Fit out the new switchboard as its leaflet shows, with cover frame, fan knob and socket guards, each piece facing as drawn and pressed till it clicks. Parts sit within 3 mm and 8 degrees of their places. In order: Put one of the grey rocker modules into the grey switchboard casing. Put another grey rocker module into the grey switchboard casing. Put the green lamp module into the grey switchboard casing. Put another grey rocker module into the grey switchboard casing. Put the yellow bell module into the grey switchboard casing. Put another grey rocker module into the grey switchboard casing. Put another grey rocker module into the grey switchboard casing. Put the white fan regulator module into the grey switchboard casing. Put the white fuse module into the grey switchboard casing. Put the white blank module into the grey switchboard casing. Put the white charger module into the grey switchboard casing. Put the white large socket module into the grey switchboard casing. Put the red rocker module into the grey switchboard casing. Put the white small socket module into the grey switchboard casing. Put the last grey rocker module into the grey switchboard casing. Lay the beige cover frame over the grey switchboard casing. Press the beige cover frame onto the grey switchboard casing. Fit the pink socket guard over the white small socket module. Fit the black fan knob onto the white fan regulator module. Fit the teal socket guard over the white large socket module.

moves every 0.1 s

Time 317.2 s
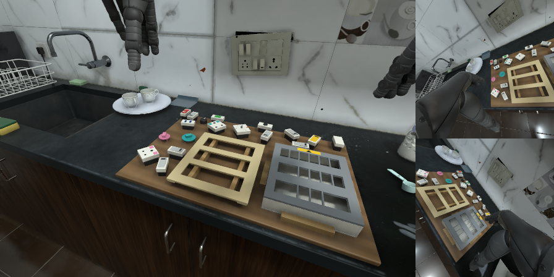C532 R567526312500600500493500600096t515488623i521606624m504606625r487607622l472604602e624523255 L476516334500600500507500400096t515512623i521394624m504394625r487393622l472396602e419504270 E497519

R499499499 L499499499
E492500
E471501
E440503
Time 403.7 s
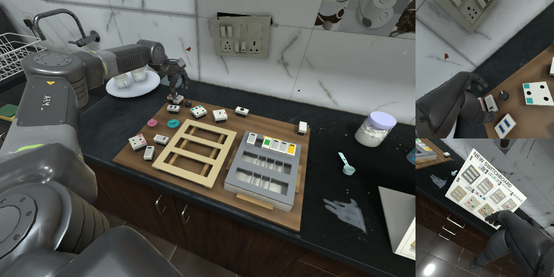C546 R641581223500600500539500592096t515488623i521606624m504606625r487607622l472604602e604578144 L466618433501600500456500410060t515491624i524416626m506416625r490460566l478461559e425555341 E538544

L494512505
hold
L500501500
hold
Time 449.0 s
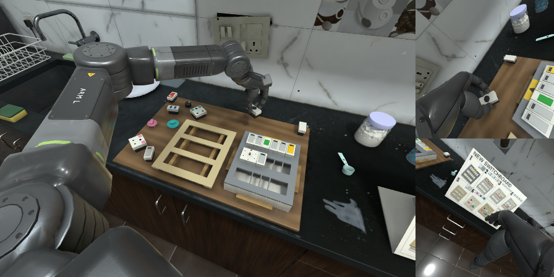C546 R641582223500600500539500592096t515488623i521606624m504606625r487607622l472604602e604578144 L538609390500600500419500441019t515472624i525438626m507437625r490459557l478459552e445553348 E538544

L520499437499537500500
L520500437499537500500
L521500436499537500500r499499499
L520500438499536500500e516504502
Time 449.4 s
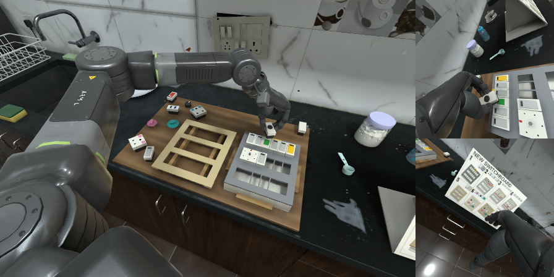C546 R641582223500600500539500592096t515488623i521606624m504606625r487607622l472604602e604578144 L547608364500600500401500489019t515471624i525438626m507437625r490458556l478458551e447555348 E538544

L519502442499534500500e520504502
L516507450499529500500e523507502
L512514461499522500500e520511501
L507516475499515500500e513512500
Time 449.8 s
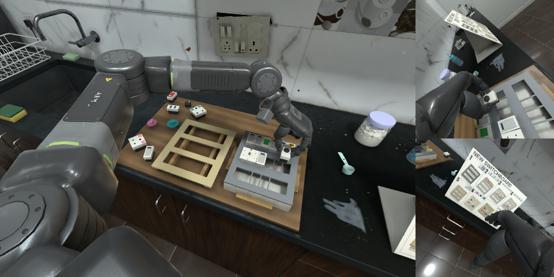C546 R640582223500600500539500592096t515488623i521606624m504606625r487607622l472604602e604578144 L554611344499600500405499530019t515471624i525438626m507437625r490458556l478458551e455557349 E538544

L504512488499508499500e508508500
L501509496
hold
L499500500
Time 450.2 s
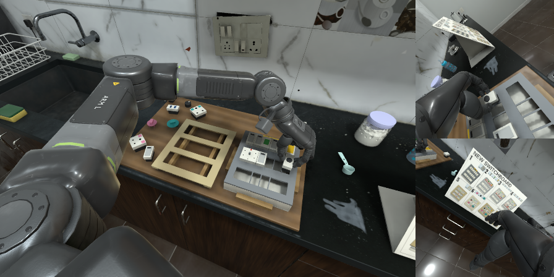C546 R640582223500600500539500592096t515488623i521606624m504606625r487607622l472604602e604578144 L555615340500600500407500536019t515471624i525438626m507437625r490458556l478458551e457559349 E538544

hold
Lt504477492i497514495r500499500
hold
hold
hold
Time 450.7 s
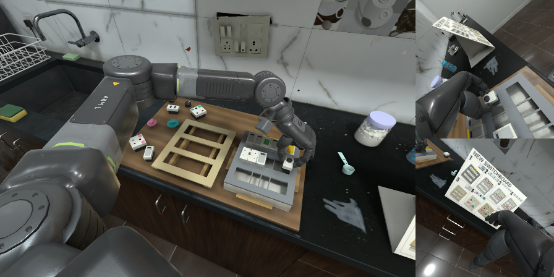C546 R640582223500600500539500592096t515488623i521606624m504606625r487607622l472604602e604578144 L555615340500600499407500536019t515471624i524438626m507437625r490457556l478458551e457560349 E538544

hold
L499499501
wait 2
L499500501500499500500
L500501501499497499500
L501503501498497499500
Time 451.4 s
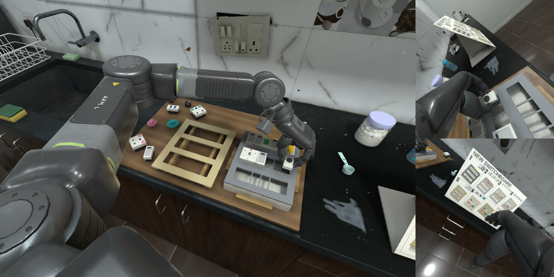C546 R640582223500600500539500592096t515488623i521606624m504606625r487607622l472604602e604578144 L555615341501600499406501534019t515471624i524438626m507437625r490457556l478458551e456560349 E538544

L500505501
L499505501
L499505501
L499504501
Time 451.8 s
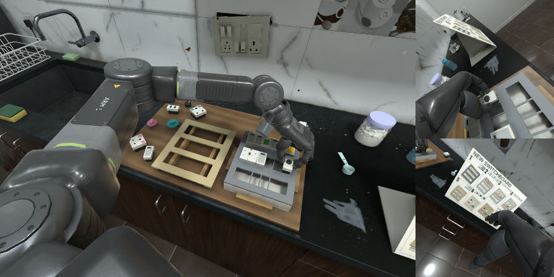C546 R640582223500600500539500592096t515488623i521606624m504606625r487607622l472604602e604578144 L556617341501600498406502533019t515471624i524438626m507437625r490457556l478458551e456561349 E538544

hold
hold
hold
L499501500500499500500t505470489i496519493m499513495
L499504500t505469487i496520492m499514494
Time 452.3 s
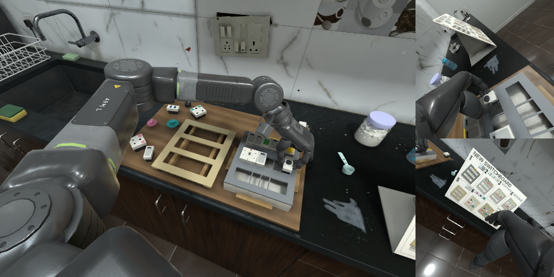C546 R640582223500600500539500592096t515488623i521606624m504606625r487607622l472604602e604578144 L556618341501600498406502533019t515471624i523438626m507437625r490457556l478458551e456561349 E538544

L499506500500499499500t505468487
L499507501
L499508501
L499507501
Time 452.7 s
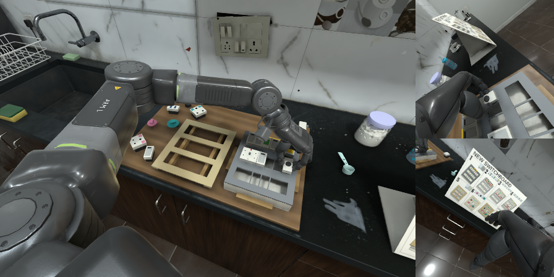C546 R640582223500600500539500592096t515488623i521606624m504606625r487607622l472604602e604578144 L556620341502600498405503532018t515471624i523438626m507437625r490457556l478458551e456562349 E538544

L499507501
L499509501
L499510501
L499512501
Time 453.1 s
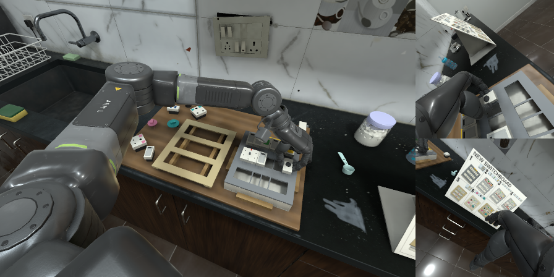C546 R641582223500600500539500592096t515488623i521606624m504606625r487607622l472604602e604578145 L556620341502600498405503532018t515471624i523438626m507438625r490457556l478458551e456563350 E538544

L499513501
L499514501
L499513501
L498515501t503467487i498517494m499514494
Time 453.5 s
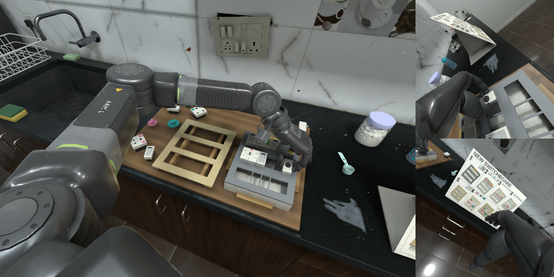C546 R641582223500600500539500592096t515488623i521606624m504606625r487607622l472604602e604578145 L556621341503600498405503532018t515472624i523439625m507438625r490457556l478458551e457564350 E538544

L498518501
L498520501
L500501502500500500500
hold
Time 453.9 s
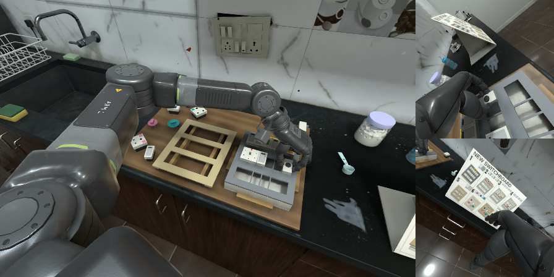C546 R641582223500600500539500592096t515488623i521606624m504606625r487607622l472604602e604578145 L556621341503600498405503532019t515471624i524438626m507438625r490457556l478458551e456564350 E538544

hold
hold
hold
hold
L501501502t502478493i498512496m499509496
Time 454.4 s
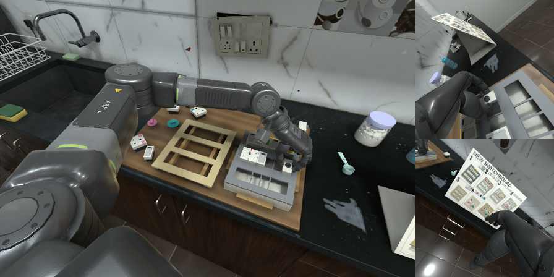C546 R640582223500600500539500592096t515488623i521606624m504606625r487607622l472604602e604578144 L556621341503600498405503532019t515472624i524439626m507438625r490457556l478458551e456564349 E538544

L501500502t500495499i499503499m500502499
Lt500501500i500499500m500499500
Lt500501500i500498500m500499500
Lt500501500i500498500m500498500
L500499501t500501500i500497500m500497500
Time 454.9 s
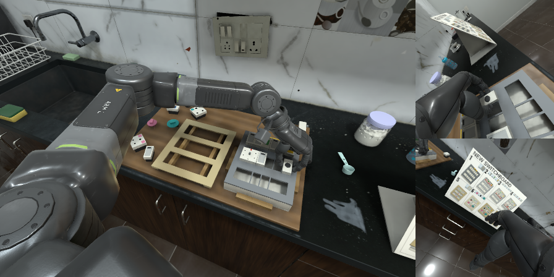C546 R640582223500600500539500592096t515488623i521606624m504606625r487607622l472604602e604578144 L556621341503600498405503532023t516475625i524437626m507436625r490457556l478458551e456564349 E538544

L499494501t499505500i500491500m500493500r500501502l500501501
L500488501t499508499i500489499m500492500r500500504l501503503
L501482504500497500500t499506500i499493500r500501504l500501503
L503481508500493501500t500501500l501501506
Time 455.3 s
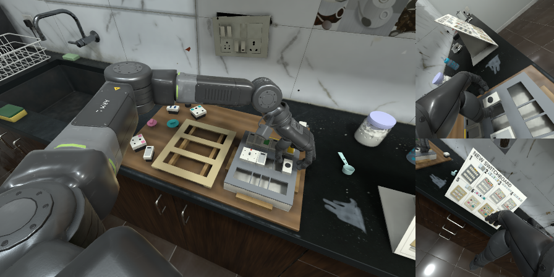C546 R640582223500600500539500592096t515488623i521606624m504606625r487607622l472604602e604578144 L557617342503600498405504531039t515481624i524427625m507428625r490458560l478460554e456562349 E538544

L508486516499485501500r500503504
L514494525499477501500r500502504l501501504e510487501
L519498535500469501500r500501504
L523499542500462501500
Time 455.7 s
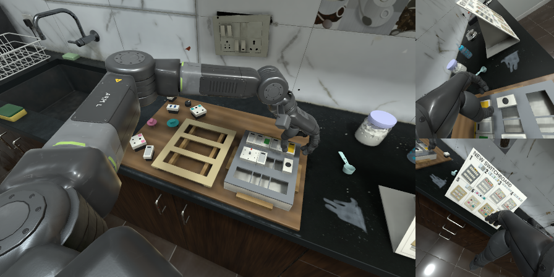C546 R640581222500600500539500592096t515488623i521606624m504606625r487607622l472604602e604578144 L562613351502600498400502501038t515480625i523426626m507427625r490460564l479461559e460557349 E538544

L525499545500458501500r500500502
L527500547500456501500
L527499549501455501500
L527500548501456501500e550495488
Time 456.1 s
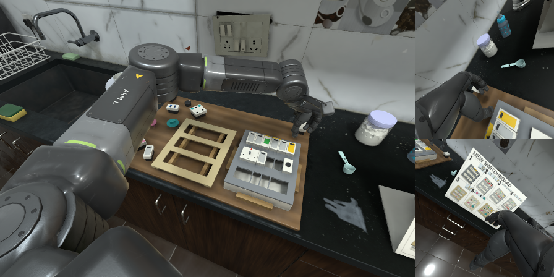C546 R640581222500600500539500592096t515488623i521606624m504606625r487607622l472604602e604578144 L572613370501600498417500444038t515480625i523426626m507427625r490460566l479461559e473554348 E538544

L525503545501458501500e555499484
L522506540502463501500e556506480
L516514530501471501500e548512479
L512517522501478501500
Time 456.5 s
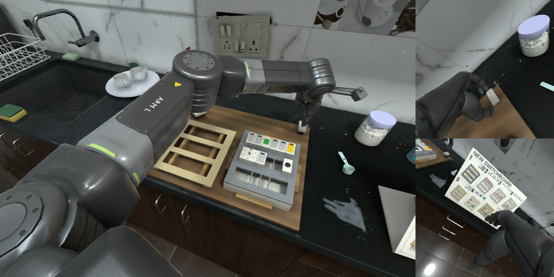C546 R640582223500600500539500592096t515488623i521606624m504606625r487607622l472604602e604578144 L581616387500600499456499410038t515480625i523426626m507427625r490460566l479461559e494556341 E538544

L505516513501487500500
L501512506501494500500
L499505502
hold
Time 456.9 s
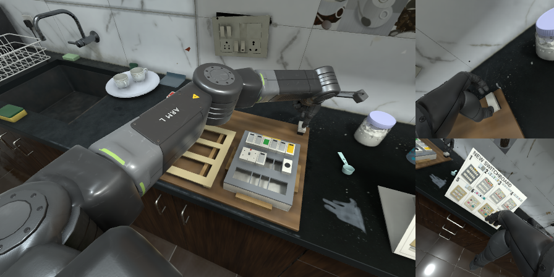C546 R640582223500600500539500592096t515488623i521606624m504606625r487607622l472604602e604578144 L583621390500600499467499406038t515480625i523426626m507427625r490460566l479461559e501560337 E538544

hold
hold
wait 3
L498499499
hold
